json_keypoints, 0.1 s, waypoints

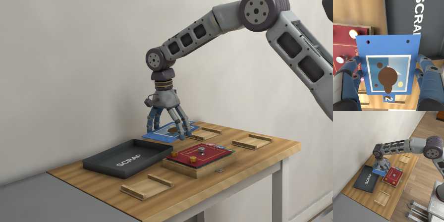R 920 97 91, 1 -6 -100, 99 11 0, 124, tips 18 -70 147, 18 70 147, -18 70 147, -18 -70 147. Base. Camera -68 998 492, 72 -65 -24, -68 -73 -6
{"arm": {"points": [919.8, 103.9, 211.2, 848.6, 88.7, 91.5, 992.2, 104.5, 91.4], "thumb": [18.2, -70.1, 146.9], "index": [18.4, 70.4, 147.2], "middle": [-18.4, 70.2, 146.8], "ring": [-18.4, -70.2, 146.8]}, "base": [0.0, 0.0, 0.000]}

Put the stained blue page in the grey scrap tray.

{"arm": {"points": [956.0, 176.3, 210.3, 892.9, 160.0, 90.5, 1021.6, 177.0, 90.7], "thumb": [18.2, -66.0, 148.1], "index": [18.4, 63.3, 148.7], "middle": [-18.4, 64.0, 148.7], "ring": [-18.4, -62.5, 149.1]}, "base": [-0.5, 0.0, 0.000]}
